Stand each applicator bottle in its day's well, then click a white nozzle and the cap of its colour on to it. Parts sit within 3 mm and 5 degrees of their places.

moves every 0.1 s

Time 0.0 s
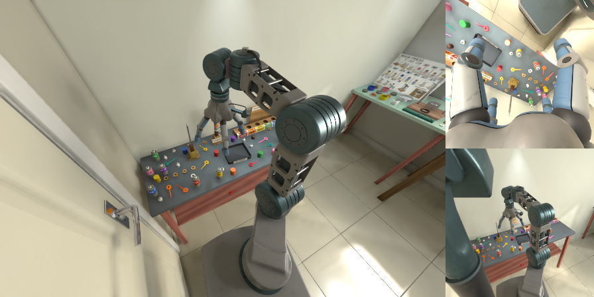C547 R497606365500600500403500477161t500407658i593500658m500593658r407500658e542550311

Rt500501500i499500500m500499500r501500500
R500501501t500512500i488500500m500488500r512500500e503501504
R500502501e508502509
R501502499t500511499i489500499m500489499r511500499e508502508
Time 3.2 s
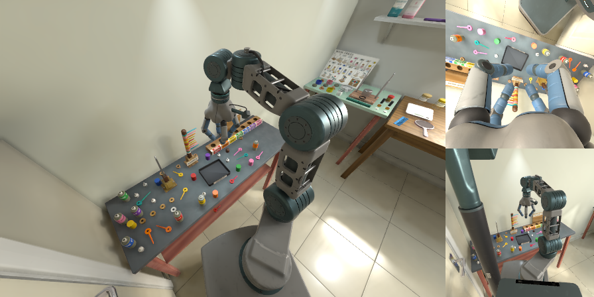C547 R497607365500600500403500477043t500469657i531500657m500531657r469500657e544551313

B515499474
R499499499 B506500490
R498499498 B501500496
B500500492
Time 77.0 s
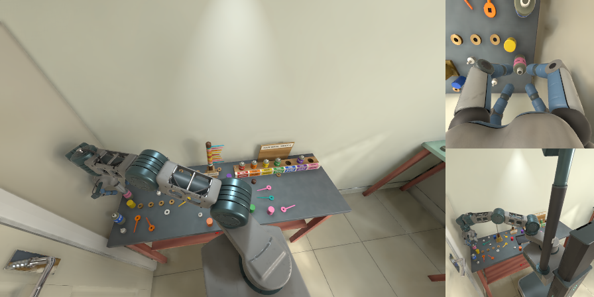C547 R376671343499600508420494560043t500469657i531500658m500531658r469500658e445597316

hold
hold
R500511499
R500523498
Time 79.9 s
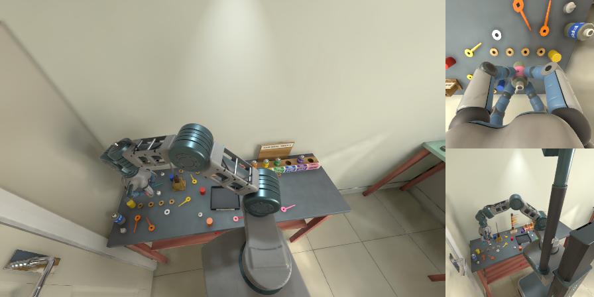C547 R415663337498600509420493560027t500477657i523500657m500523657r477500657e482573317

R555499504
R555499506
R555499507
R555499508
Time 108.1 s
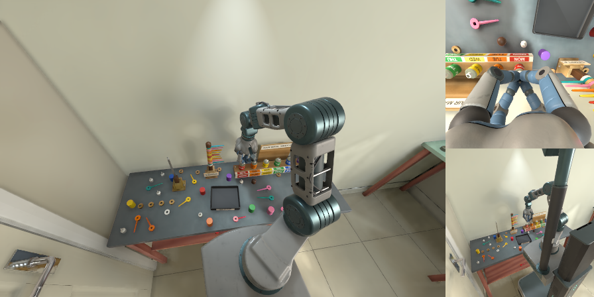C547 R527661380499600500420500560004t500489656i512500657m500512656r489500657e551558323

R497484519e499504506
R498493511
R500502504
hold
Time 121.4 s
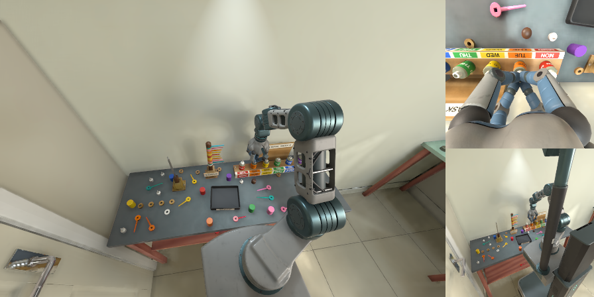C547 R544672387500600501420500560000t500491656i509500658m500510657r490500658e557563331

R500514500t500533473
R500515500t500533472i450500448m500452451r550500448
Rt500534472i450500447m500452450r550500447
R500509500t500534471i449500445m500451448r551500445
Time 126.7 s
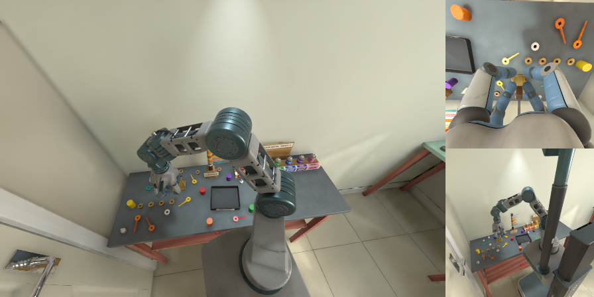C547 R439662336500600500419500559025t500478657i522500658m500522657r477500658e501564319

R450504518e458525512
R455511523501501501500
R462518523
R471527518
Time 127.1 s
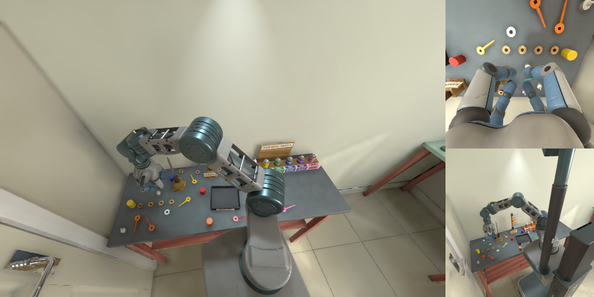C547 R419666344501600500420501560025t500478657i522500658m500522657r477500658e483575325

R480535513
R489534508
R496529504
R499520501
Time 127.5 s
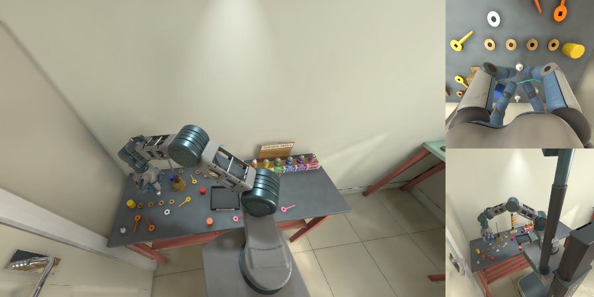C547 R413679348501600500420500560025t500478657i522500658m500522657r477500658e475584327

R500512500
R501505500
hold
hold
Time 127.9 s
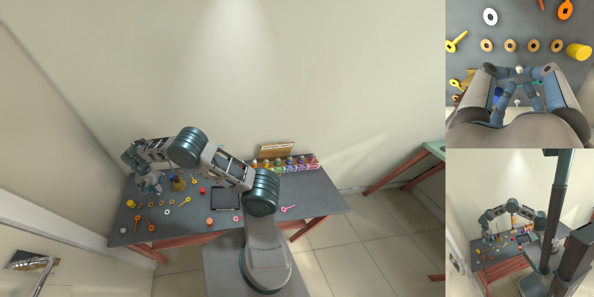C547 R413683348500600501420500560025t500478657i522500658m500522657r477500658e474585328

R500500500
hold
hold
R501508500499501500500
R501515499
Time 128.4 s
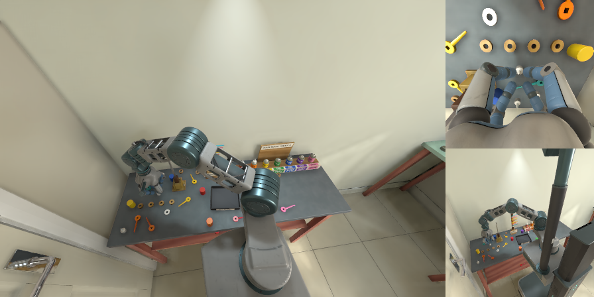C547 R413685348500600500420500560025t500478657i522500658m500522657r477500658e474585328

R500518499
R500515500t500504501i495500500m500496501r505500500
R500510500
R500506500t500505500i495500500m500495500r505500500
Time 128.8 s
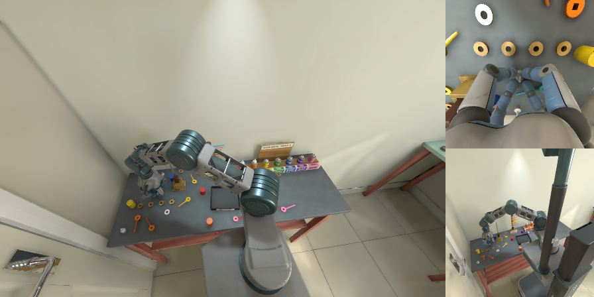C547 R413691348500600500420500561019t500481658i519500658m500519658r481500658e472589328

Rt500506500i494500500m500494500r505500500
Rt500506500i494500500m500494500r505500500
Rt500505500i494500500m500494500r505500500
Rt500506500i494500500m500494500r506500500
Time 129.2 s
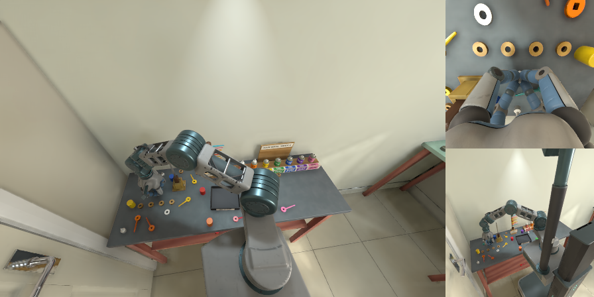C547 R413691348500600500420500561007t500487658i513500658m500513658r486500658e472589328

Rt500501500i494500500m500499500r506500500
Rt500506496i491500495m500490495r509500495
Rt500506496i491500494m500490494
hold
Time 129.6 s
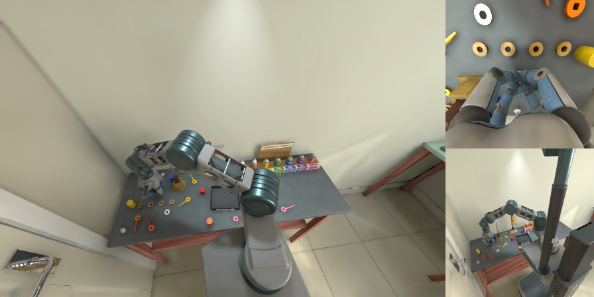C547 R413691348500600500420500561003t500489657i511500658m500512658r488500658e472589328

hold
R500496500m500492496
R500491500
R501482500
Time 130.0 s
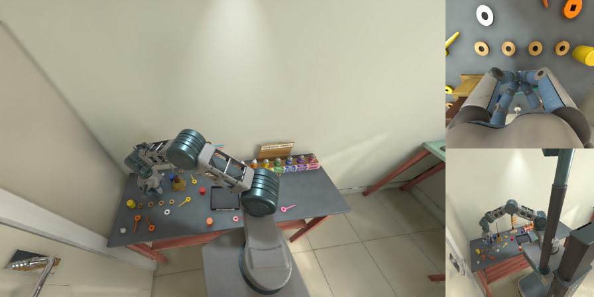C547 R413688347500600500420500561003t500489657i511500657m500512658r488500657e473588328

R502474500
R504465498e514483496
R507457496e517480495
R514453493e523475493
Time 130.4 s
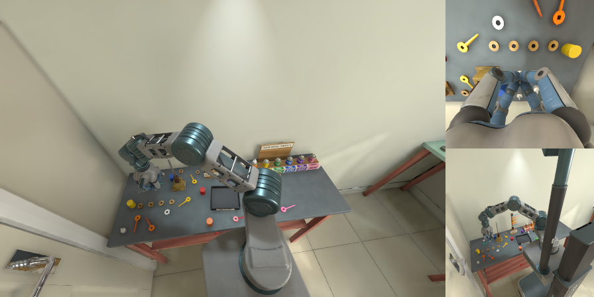C547 R416672346499600500420500561003t500489657i511500657m500512658r488500657e478581327

R522454489
R532462485
R540471481
R547481481500499499500
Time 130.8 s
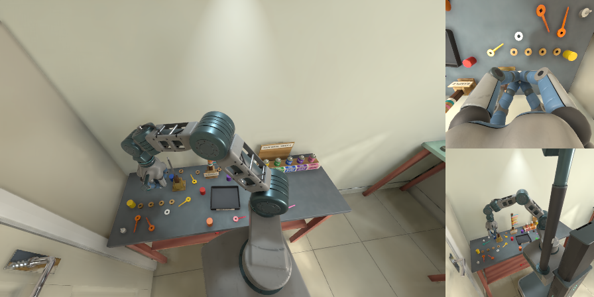C547 R430657340499600500420499560003t500489657i511500657m500512658r488500657e493568322

R551489483
R554494490
R555497496
R556498502
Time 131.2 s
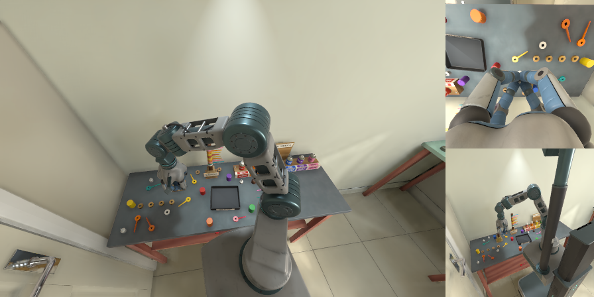C547 R453655336499600501420499560003t500489657i511500657m500512658r488500657e513559317

R556499506
R555500510
R554500512
R553500514
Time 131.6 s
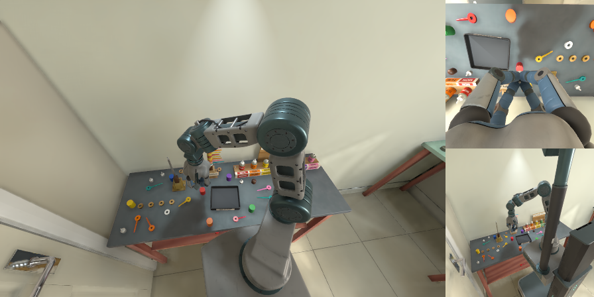C547 R477655341499600500420499560003t500489657i511500657m500512658r488500657e531554314

R554501516
R553501518
R553501519
R552502519
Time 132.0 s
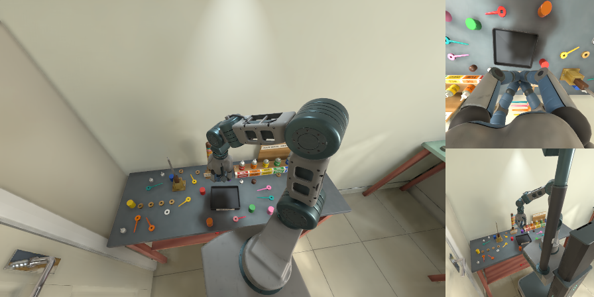C547 R499655348500600500420500560003t500489657i511500657m500512658r488500657e546552310

R551502520
R551501521
R551501522
R551502523
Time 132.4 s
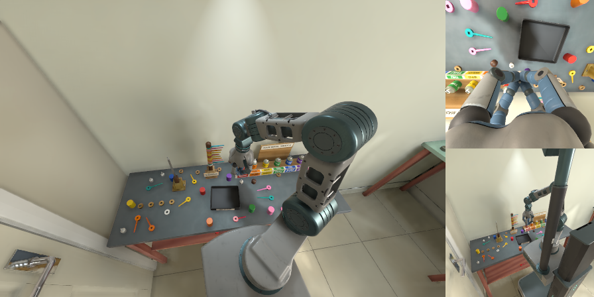C547 R521656357500600500420500560003t500489657i511500657m500512658r488500657e555551307

R550502524e515505501
R549501527
R548501528
R544502533
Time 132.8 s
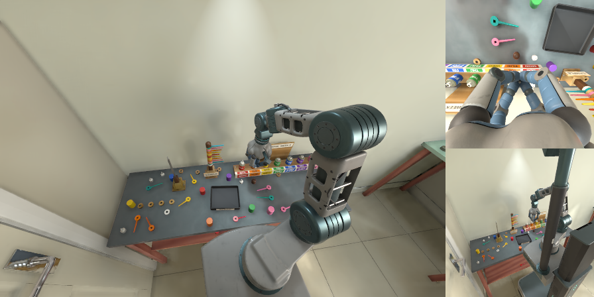C547 R542656369500600500420500560003t500489657i511500657m500512658r488500657e560553310

R542502535
R538501535
R533501534501501500500
R526502529
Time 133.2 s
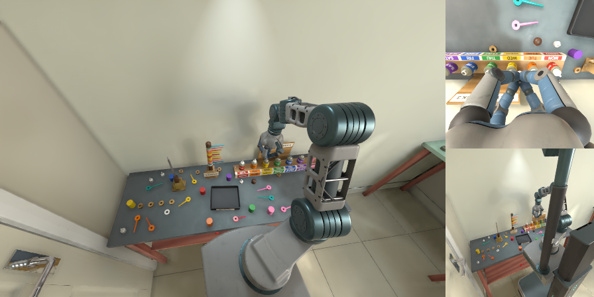C547 R558657384499600499420500560003t500489657i511500657m500512658r488500657e564557320

R520502522
R511504513t500503499
R504505505
R500504501
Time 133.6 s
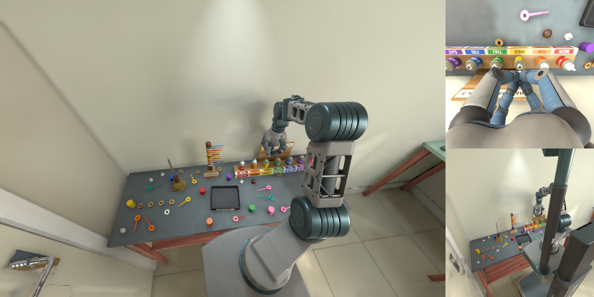C547 R562659389499600500420500560003t500489657i511500657m500512657r488500657e566560325

Rt500505497m500491495r509500495
Ri490500495m500490495r510500495
Rt500506497i489500494m500489494r511500494
Ri488500493m500487493r512500493
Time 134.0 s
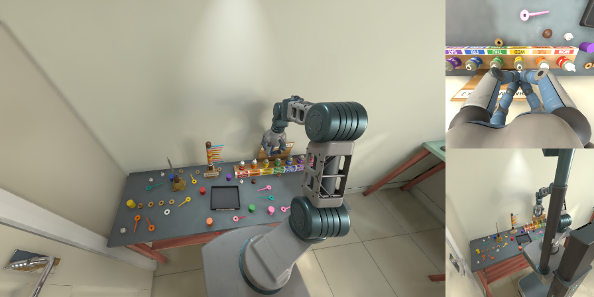C547 R562659389500600500420500560003t500490657i511500657m500511657r489500657e565560325

Rt500507496i487500492m500486492r513500492
Rt500508496i486500492m500485492r514500492
Rt500509495i485500491m500484491r515500491
R500501500i484500490m500483490r516500490
R500509501t500510495i483500490m500482490r517500490
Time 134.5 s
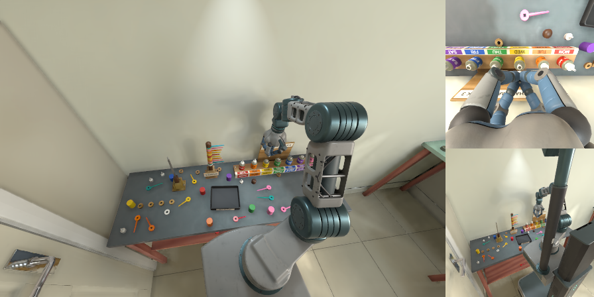C547 R562659389500600500420500560002t500490657i510500657m500511657r489500657e565560325

R500517501t500511494i482500489m500481488r518500489
R500520501i480500488m500480488r519500488
R500519500t500512493i479500487m500479487r520500487
R500514499t500513493i478500486m500478486r521500487
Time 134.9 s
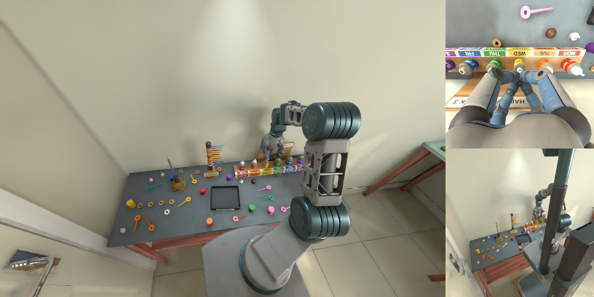C547 R562667389500600500420500560002t500490657i510500657m500511657r489500656e565562329

R500509500t500513492m500477485r522500486
R500507500t500514492i477500485m500476484r523500485
R500508500t500515491i475500483m500475483r524500484
R500510500m500474482r525500483
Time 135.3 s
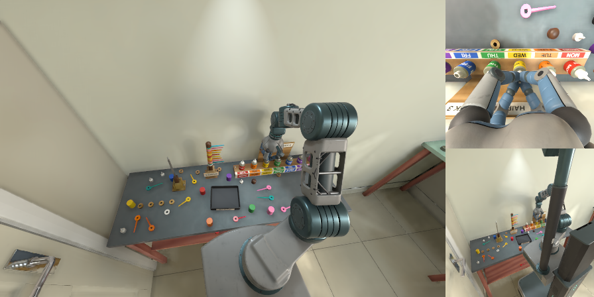C547 R562670389500600500420500560001t500490656i510500657m500510657r489500656e565563330

R500512500t500516490i474500481m500473481r526500482
R500514500t500517490i473500481m500472481r527500481e501507505
R500515500t500519489i472500480m500471480r528500481e502510505
R500513499t500519488i471500479m500470479r529500480e501507504
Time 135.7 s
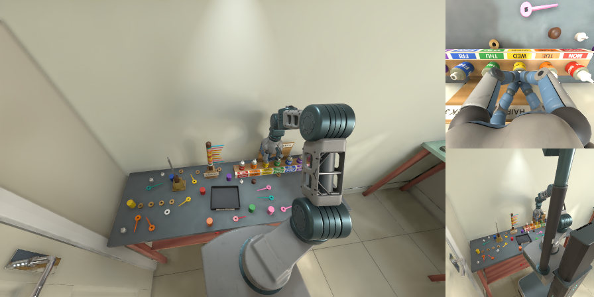C547 R562673390500600501420499560001t500490656i509500656m500510657r490500656e566565332

R500512500t500520487i470500478m500470478r530500479
R500507500t500521487i469500477m500469477r531500478
R500501500t500521486i468500476m500468476r532500477
R500496500t500522486i467500475m500467475r532500476
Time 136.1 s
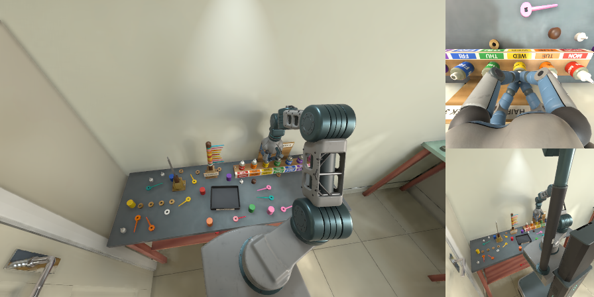C547 R562672389500600500420499560001t500490656i509500656m500510657r490500656e566565331

R500491500t500523485i466500474m500466474r533500475
R501490500t500523484i466500473m500465473r534500473
R500494500t500524484i465500472m500464472r535500473
R500498500t500524483i464500471m500463470r536500471
